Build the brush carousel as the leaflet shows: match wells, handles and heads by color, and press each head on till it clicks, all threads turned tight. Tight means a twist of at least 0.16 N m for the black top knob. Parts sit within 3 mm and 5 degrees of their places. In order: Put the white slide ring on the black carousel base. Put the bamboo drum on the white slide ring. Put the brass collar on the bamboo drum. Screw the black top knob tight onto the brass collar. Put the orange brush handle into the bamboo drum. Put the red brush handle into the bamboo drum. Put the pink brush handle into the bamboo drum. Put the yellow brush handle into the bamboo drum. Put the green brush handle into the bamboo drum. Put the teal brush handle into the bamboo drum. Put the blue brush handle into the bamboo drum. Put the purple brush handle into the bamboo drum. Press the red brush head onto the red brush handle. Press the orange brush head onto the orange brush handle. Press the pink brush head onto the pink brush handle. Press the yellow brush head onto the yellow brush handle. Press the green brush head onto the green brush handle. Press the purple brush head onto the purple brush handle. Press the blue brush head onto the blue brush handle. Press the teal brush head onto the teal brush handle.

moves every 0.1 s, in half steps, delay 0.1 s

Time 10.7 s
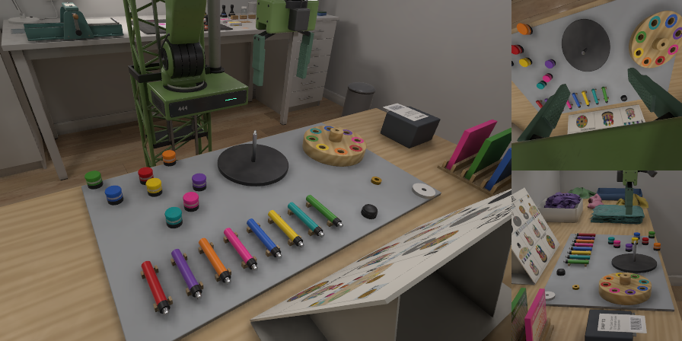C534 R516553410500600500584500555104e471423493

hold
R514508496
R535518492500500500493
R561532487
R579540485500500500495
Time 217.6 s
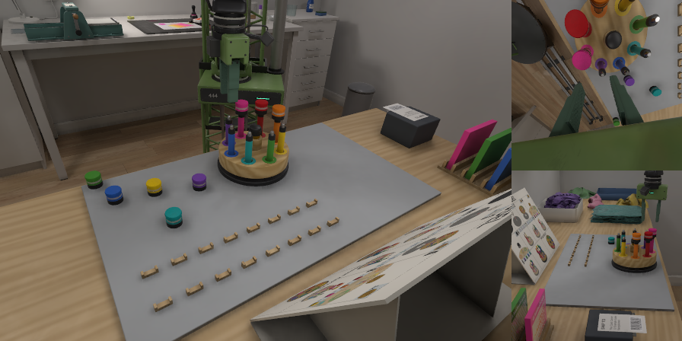C534 R489569419500600500536500407043e486429504

R437526441500466500500
R439542440500466500500
R439552440498466500503
R439556440498466502500
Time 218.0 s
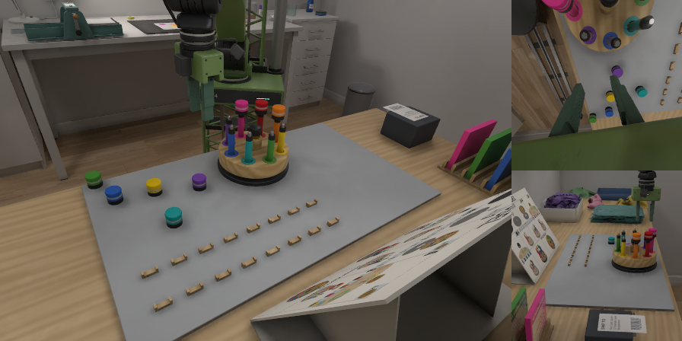C534 R475575405501600501560500420044e479436492

R439556442500466502500
R439558440500468500500
R441558442498468500503
R448554448498470500500
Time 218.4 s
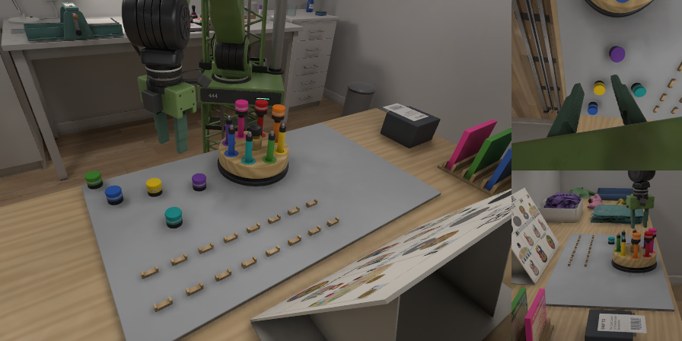C534 R460589390500600501580500441049e471447477

R455550457498476500500
R471540473498484500500
R489528489
R500516498500498502500
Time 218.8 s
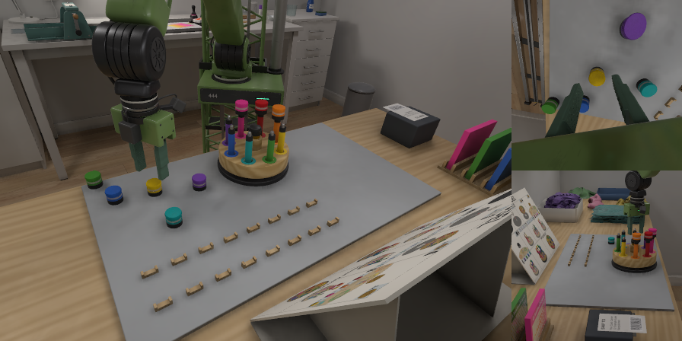C534 R451599382501600500589499454050e464456466

R500508498
hold
hold
hold
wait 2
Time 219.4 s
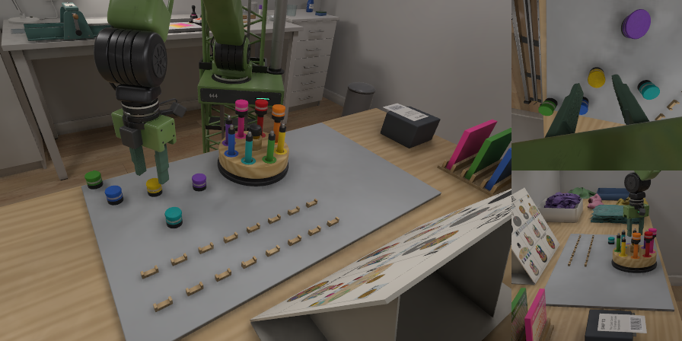C534 R451601382500600500589500455050e464458465

R500514500500500500497
R500528502500500500494
R500534500
R500532500
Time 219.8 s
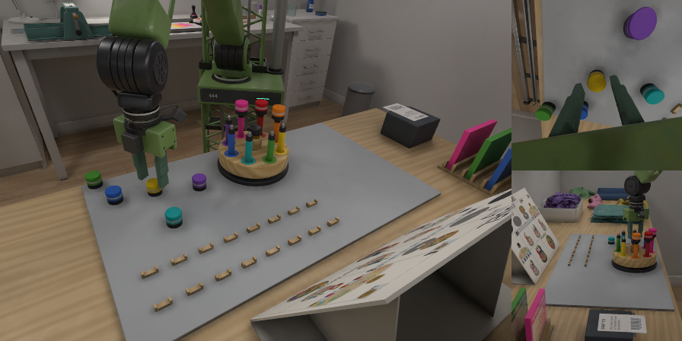C534 R451604382500600500589500455044e464459463

R500530500
R500526500
R500514500
R500504500500500500497
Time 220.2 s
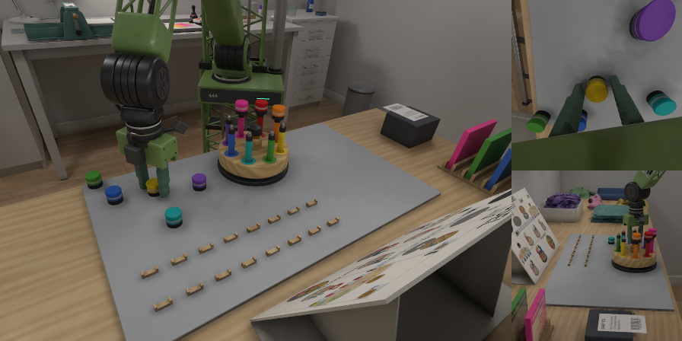C534 R451610382500600500589500455044e464463460

hold
R500500500500500500460
R500500500500500498460
R500500500
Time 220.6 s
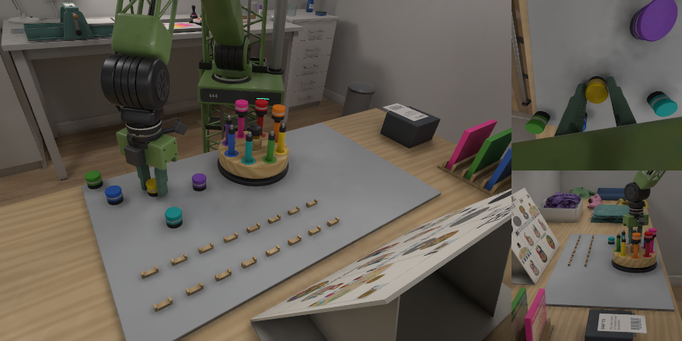C534 R451611382500600500589500455031e463463460

hold
hold
hold
R500480500
R506458503
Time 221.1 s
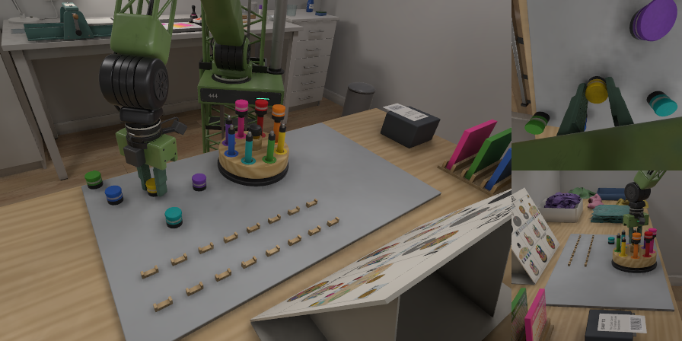C534 R451611382501600500589499455030e463463460

R527442511
R550438518
R565438527
R572440528
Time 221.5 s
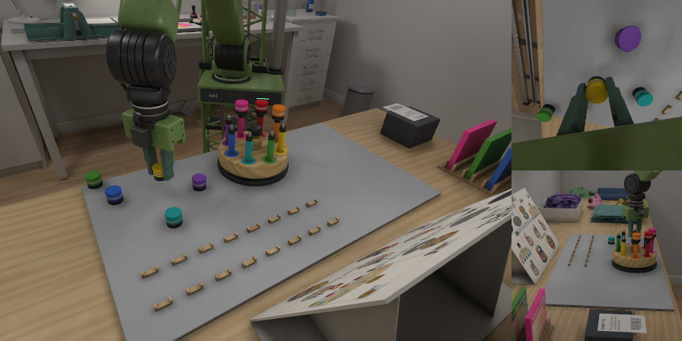C534 R457600385501600500589499455030e468456467

R576442528
R574442530
R574442530
R576442528
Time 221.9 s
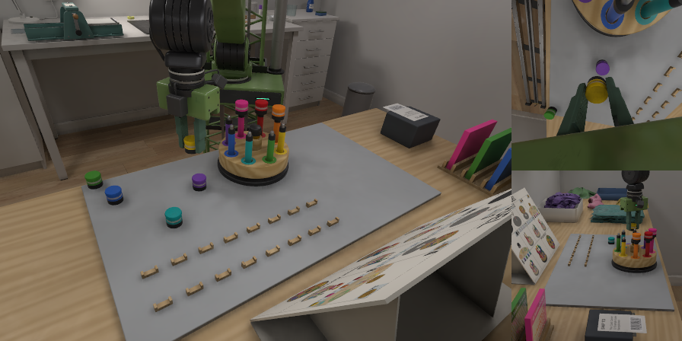C534 R474586391500600500589500455030e478446477

R574442528
R574444528
R578450529
R582456531
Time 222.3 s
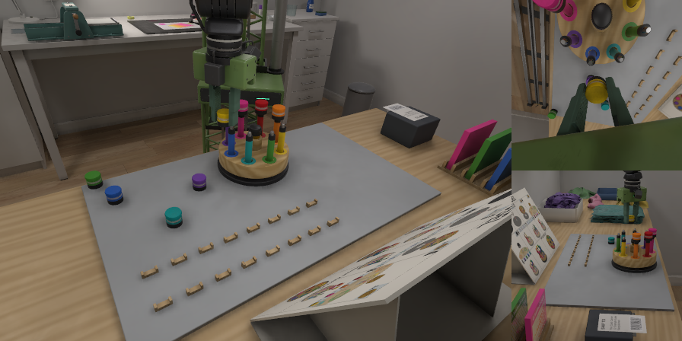C534 R488575397500600500589500455030e486438488

R586468533
R588482534
R582494531
R572500528
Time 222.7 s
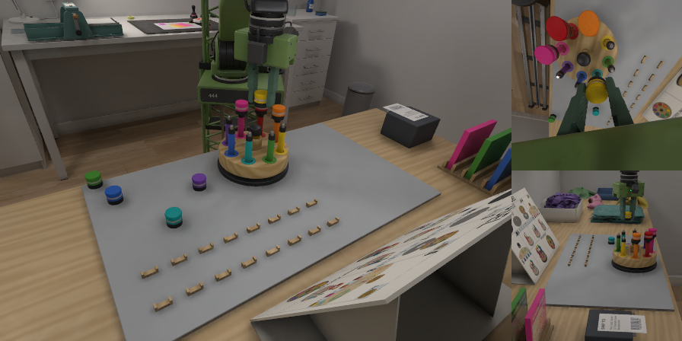C534 R510566405500600500589500455030e496434496

R546510519
R521516508
R506514501
hold
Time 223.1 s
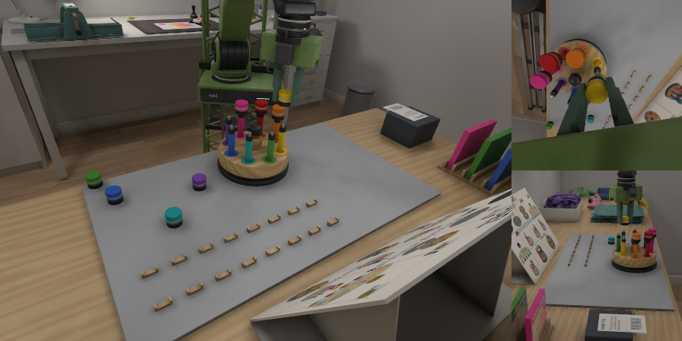C534 R520568409500600500589500455030e501433498

R500502500
R500500500
hold
hold
hold
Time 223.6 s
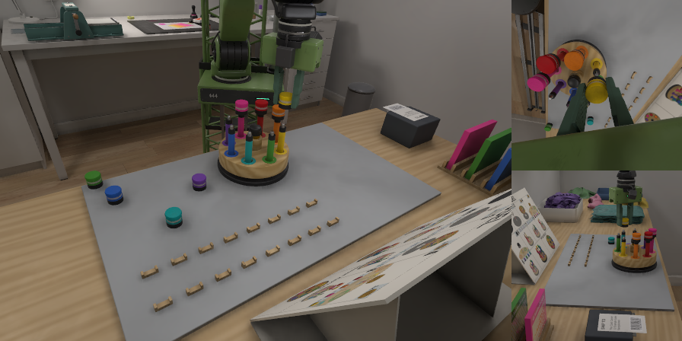C534 R521569409501600500589500455030e501434497

R500516500
R500532500
R500540500500500502500
R500538502
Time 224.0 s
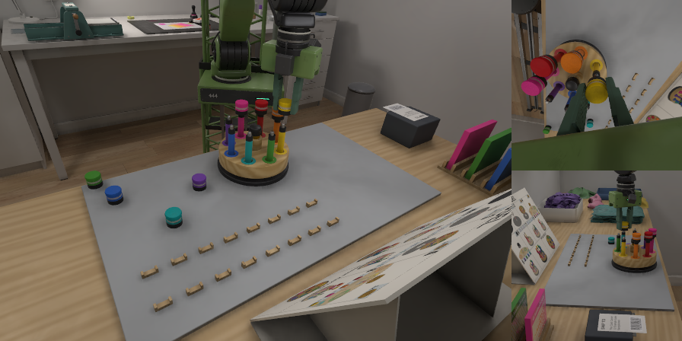C534 R521573409500600500589500455030e502435496

R502532500
R500524500
R500518500
R500516500
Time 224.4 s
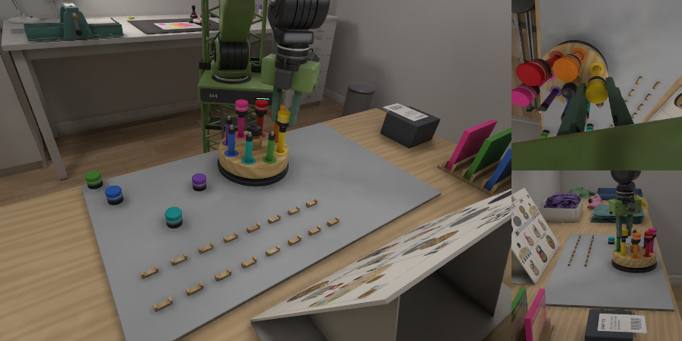C534 R521579409500600500589500455030e503437492

R500518502
R500520502
R500516500
hold
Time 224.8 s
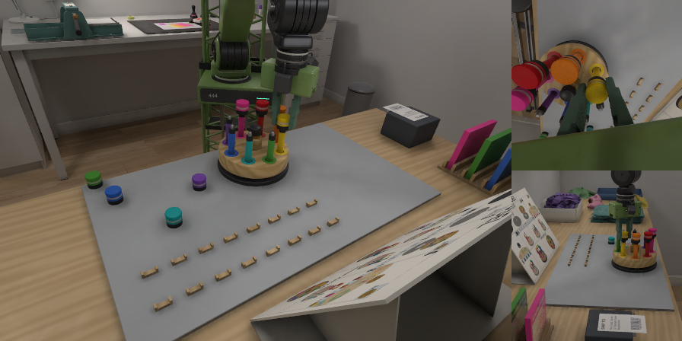C534 R521582409500600500589500455030e503438490

hold
R500500500
R500490500
R500480500
R500476500
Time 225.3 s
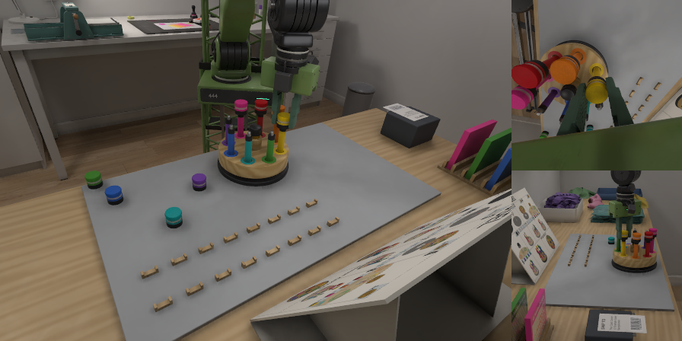C534 R521581409500600500589500455030e503438491

R500482500
R500492500
hold
hold
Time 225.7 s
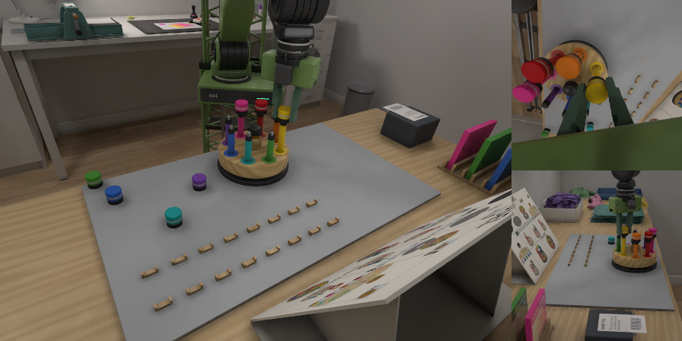C534 R521577409500600500589500455030e502436493

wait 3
R500508500
R500516500
R500518500
R500514500
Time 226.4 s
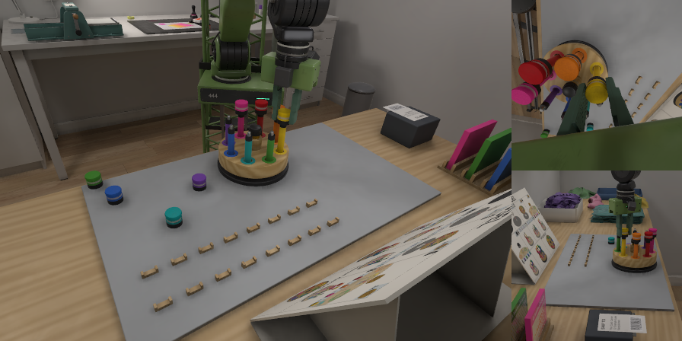C534 R521579409500600500589500455030e503437492

R500508500
R500504500
hold
hold
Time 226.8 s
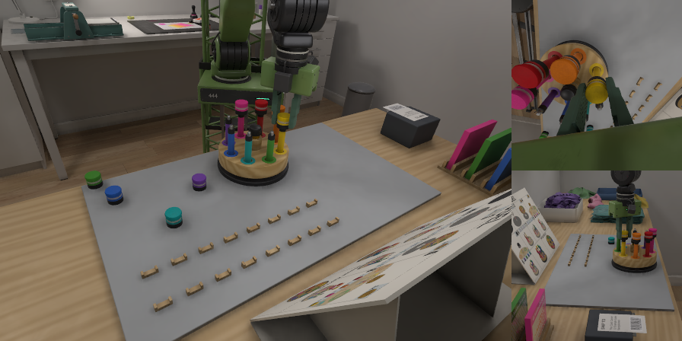C534 R521581409500600500589500455030e503438491

R500500500500500500510
hold
hold
hold
hold
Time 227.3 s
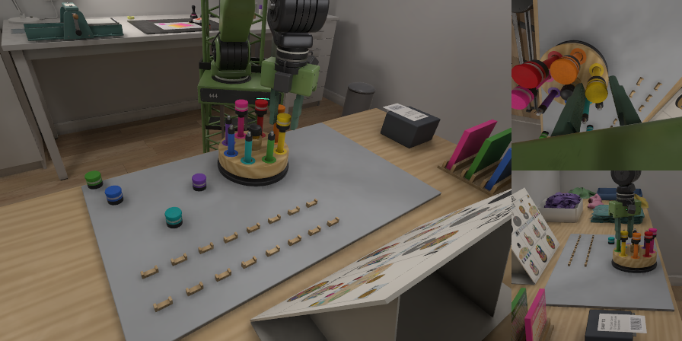C534 R521581409500600500589500455040e503438491

hold
R500478500
R498456500
R482446498
R463452490
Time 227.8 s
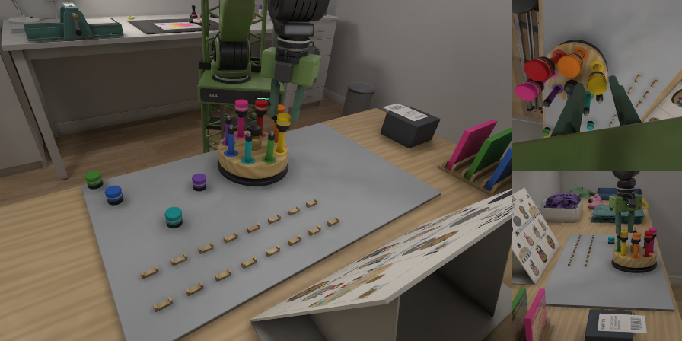C534 R520575409500600500589500455040e502436494

R434476485
R411502482500500500503
R399516477
R399520477
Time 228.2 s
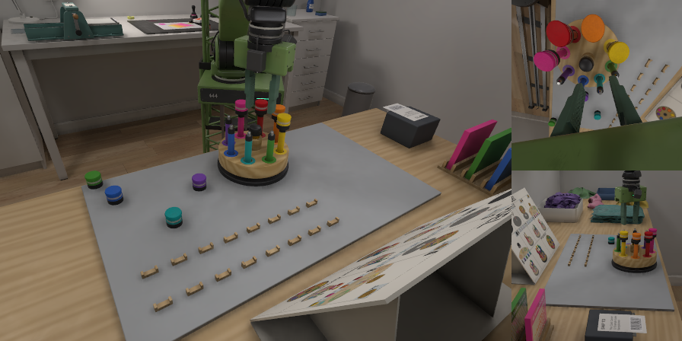C534 R504571406500600500589500455043e495434495

R399522477
R399526477
R401528479
R403530479500500502503
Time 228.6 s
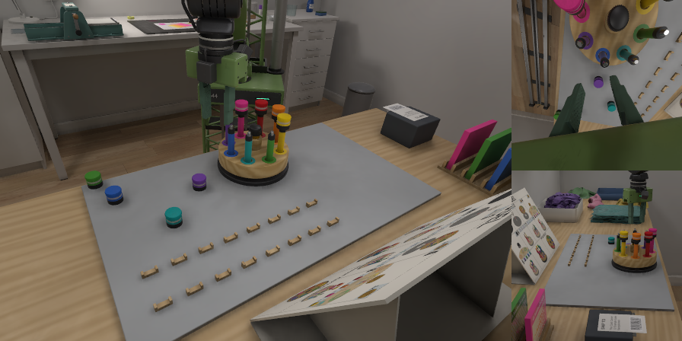C534 R481576401500600500589500455043e483437489

R403532479
R401532479
R401532479498500500500
R403534479
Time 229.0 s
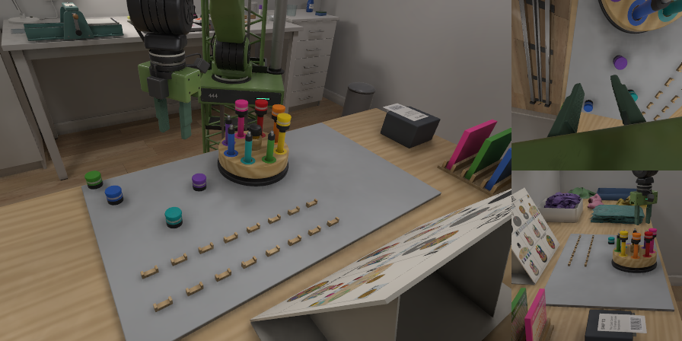C534 R459583396500600500589500455046e472443482

R403532479
R403532479500500500503
R403532479
R403532479
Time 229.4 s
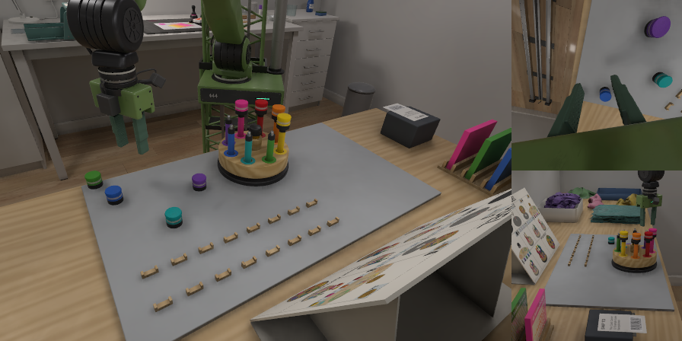C534 R438591391501600500589500455049e459449476

R409532482
R422532483
R452530489
R479526496
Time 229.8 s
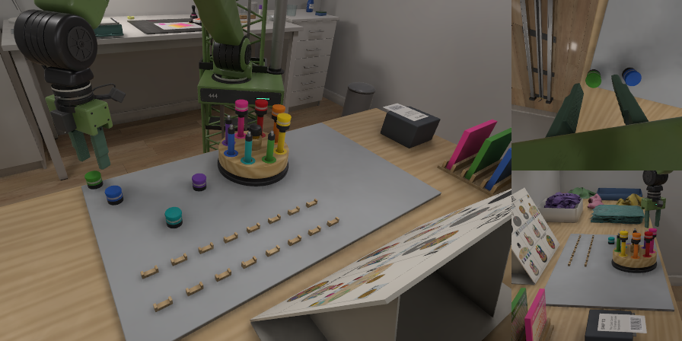C534 R419598387501600500589499455049e446457470

R494516499
hold
R500502500
hold
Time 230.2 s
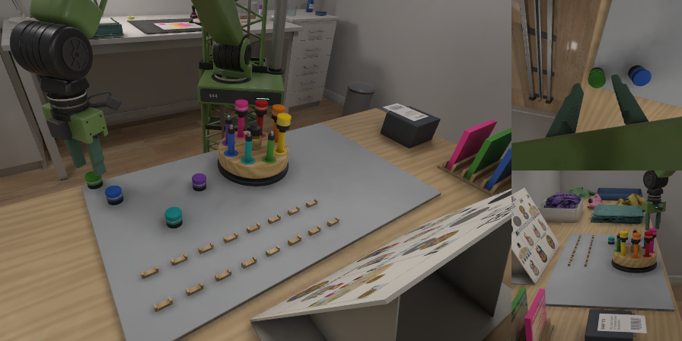C534 R418601387500600500589500455049e444460468

hold
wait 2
R500514500500500500497
R500528500500500500495
R500534498
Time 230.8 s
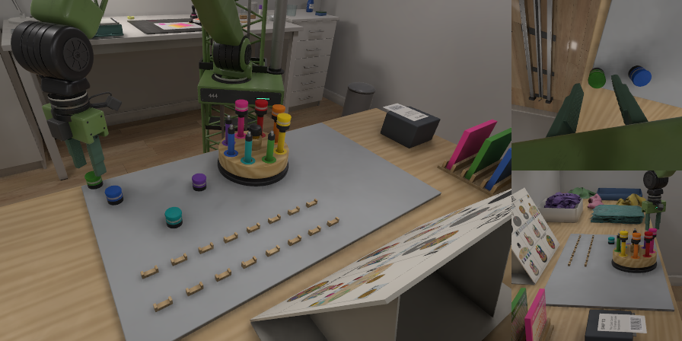C534 R418602387500600500589500455046e444460467

R500532500
R500530500
R500526500
R500514500
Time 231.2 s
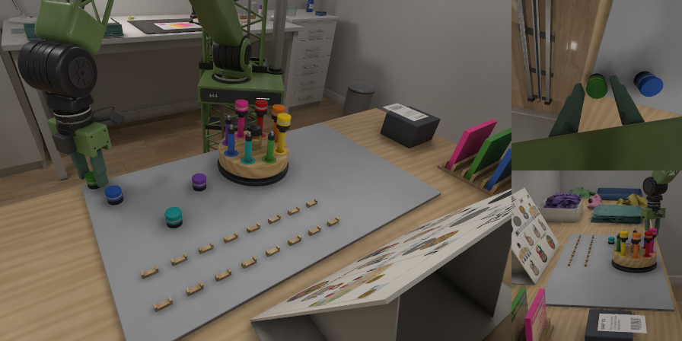C534 R418609387500600500589500455044e443464464

R500504500500500500497
hold
R500498500500500500460
R500498500500500500460
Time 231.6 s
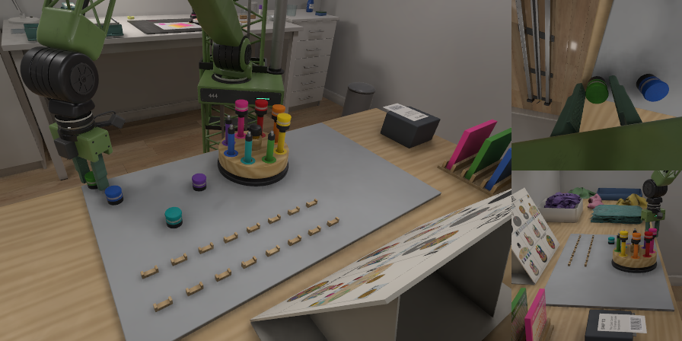C534 R418611387500600500589500455041e443465463

R500500500
hold
hold
hold
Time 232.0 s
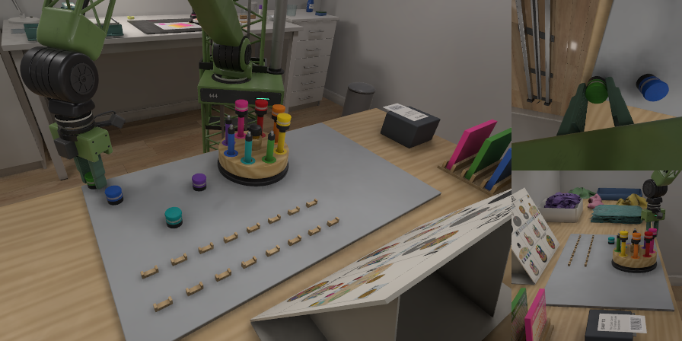C534 R418611387500600500589500455030e443465463

R502478500
R510454501
R539448506
R571456508
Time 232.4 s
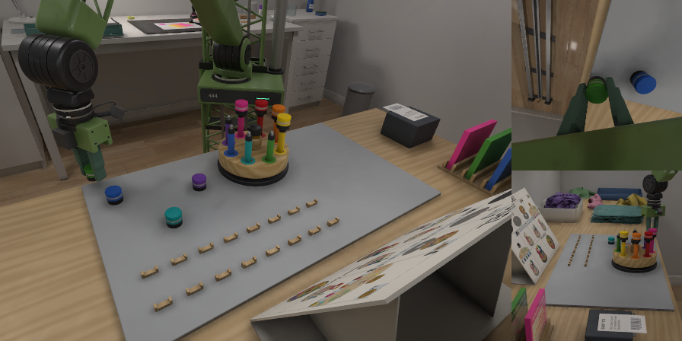C534 R419604387500600500589500455030e444462465

R590458510
R594460514
R596462513
R596462513
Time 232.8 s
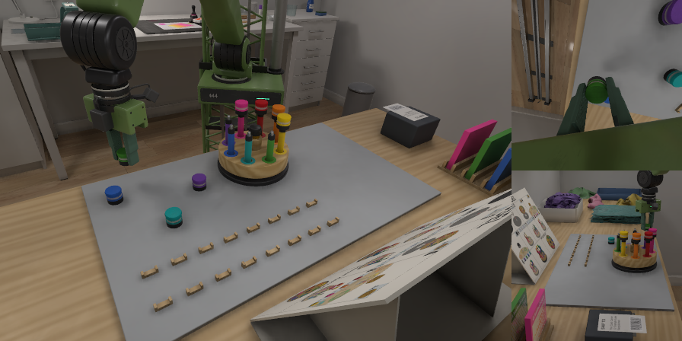C534 R437596389500600500589500455030e456454471

R596460513
R596462511
R596462511
R596464511
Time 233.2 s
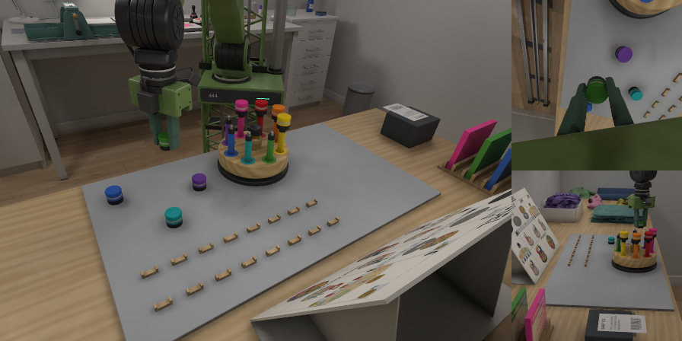C534 R461587392500600500589500455030e469447477

R596462513
R596462513
R596462511
R596462511
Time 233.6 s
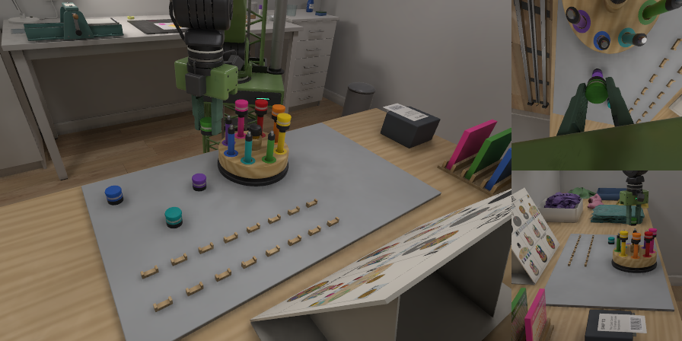C534 R483578395500600500589500455030e481442483

R596462513
R594462514
R588466512
R578472509
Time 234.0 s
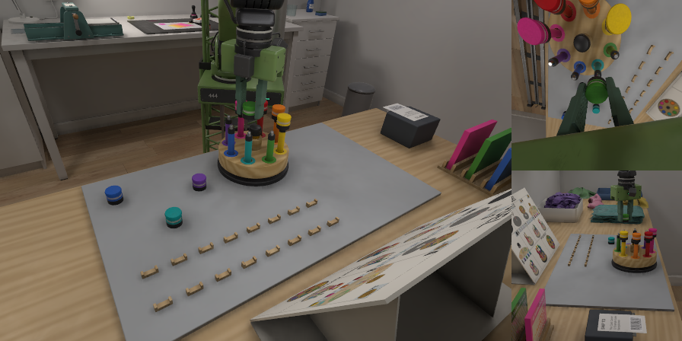C534 R504570398500600500589500455030e492438489

R553488506
R527506503
R510512501
R504506502
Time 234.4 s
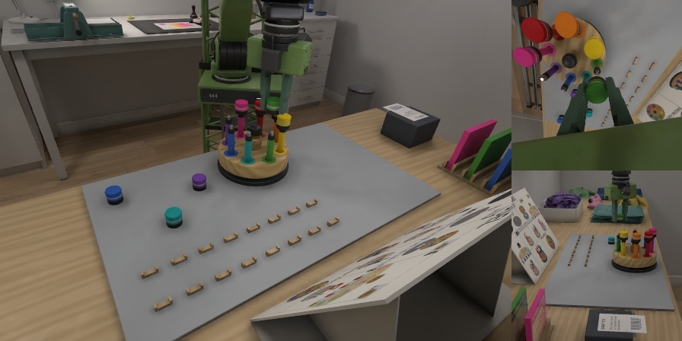C534 R513568399500600500589500455030e498437491

hold
hold
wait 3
R500516500
R500532500
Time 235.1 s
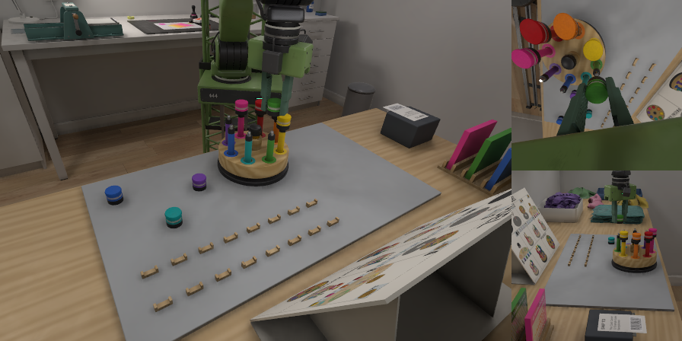C534 R514569399500600500589500455030e498437491

R500540498
R500538500
R500532500
R500524500
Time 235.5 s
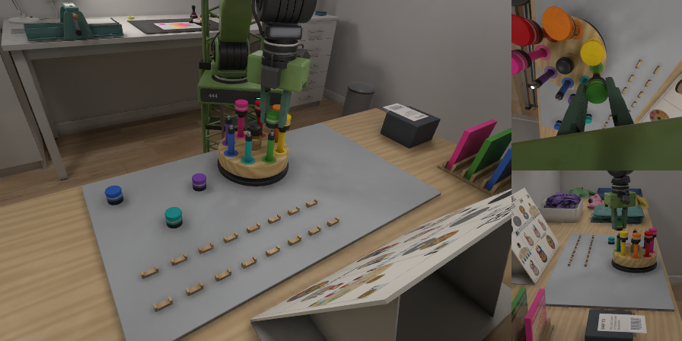C534 R514577399500600500589500455030e499440487

R500518500
R500518500
R500520500
R500520500
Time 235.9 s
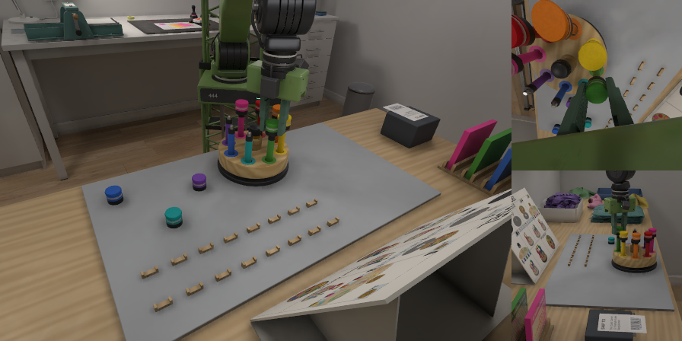C534 R514580399500600500589500455030e499441485

R500514500
R500514500
hold
hold
R500502500
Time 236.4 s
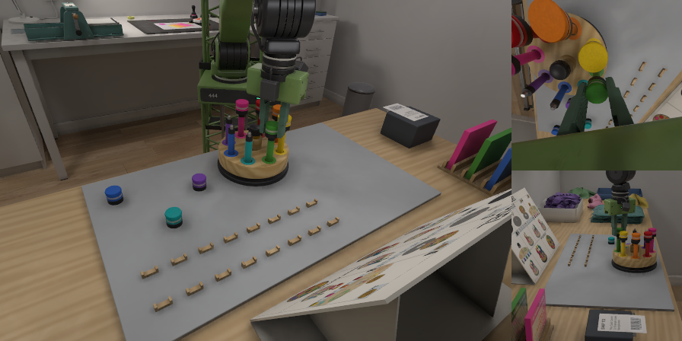C534 R514582399500600500589500455030e499442484

R500490500
R500480500
R500476500
R500484500
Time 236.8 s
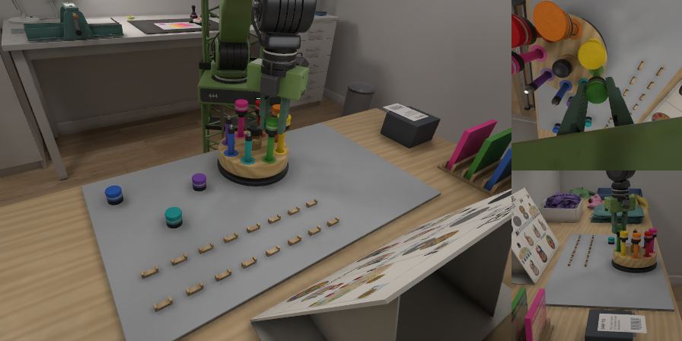C534 R514580399500600500589500455030e499441485

R500492500
hold
hold
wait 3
R500508500
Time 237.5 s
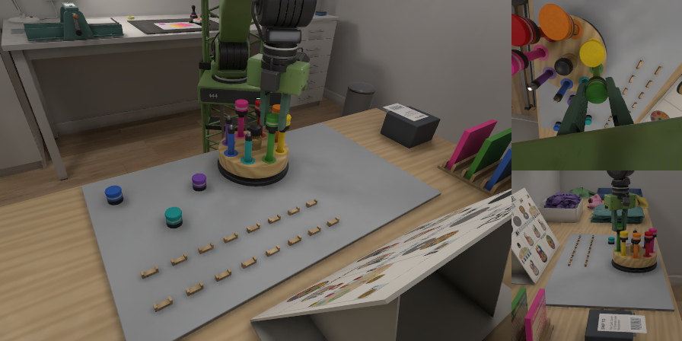C534 R514577399500600500589500455030e499440487

R500516500
R500520498
R498516498
R498510500
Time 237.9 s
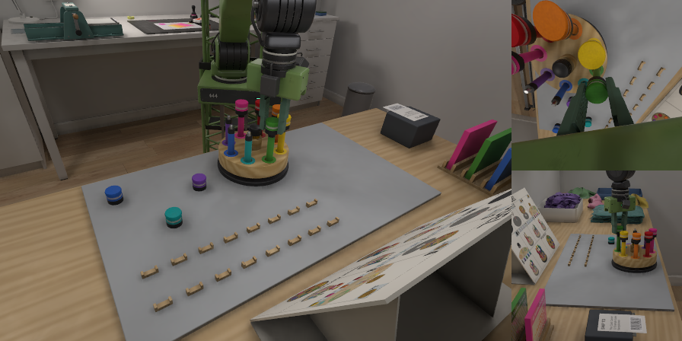C534 R514580399500600500589500455030e499441485

hold
hold
hold
R500500500500500502510
hold
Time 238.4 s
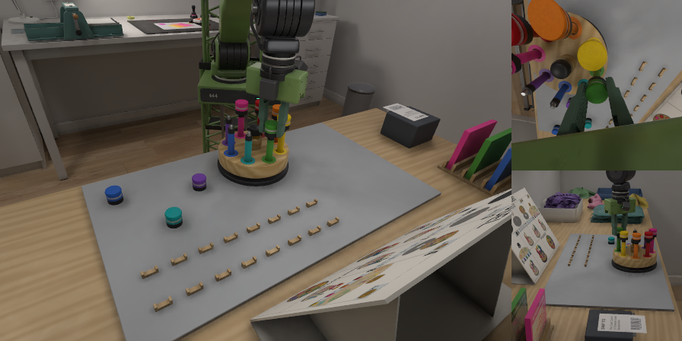C534 R513581399500600500589500455030e499442484

hold
hold
hold
hold
R500476500
